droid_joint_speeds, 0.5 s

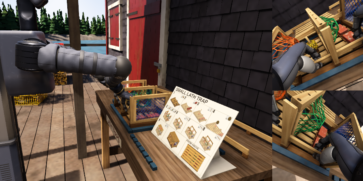R joints 82 10 -112 93 40 -68 106, 539 42 95, 1 6 -100, 100 -3 1, 4, tips 15 37 125, 24 55 125, 6 55 125, -10 43 56, -22 41 51. L joints 73 58 -105 109 26 -36 87, 544 204 95, 8 -25 -96, -99 6 -10, 4, tips 15 -37 125, 23 -56 126, 7 -55 126, -10 -43 55, -22 -41 51. Torso joints 821. Base. Camera 146 -1054 545, 36 89 -27, 93 -37 2

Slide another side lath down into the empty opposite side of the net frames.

[-0.01, 0.00, 0.00, 0.00, -0.01, 0.00, 0.00, 0.91, -0.004, -0.051, 0.018, 0.003, 0.025, 0.008, 0.002, 0.028, 0.011, 0.000, 0.000, 0.000, 0.000, 0.000, 0.000, 0.00, 0.00, 0.00, 0.00, 0.00, 0.00, 0.00, 0.91, -0.003, 0.049, 0.017, 0.002, -0.027, 0.009, 0.003, -0.027, 0.012, 0.000, 0.000, 0.000, 0.000, 0.000, 0.000, 0.000, 0.000, 0.000, 0.000]
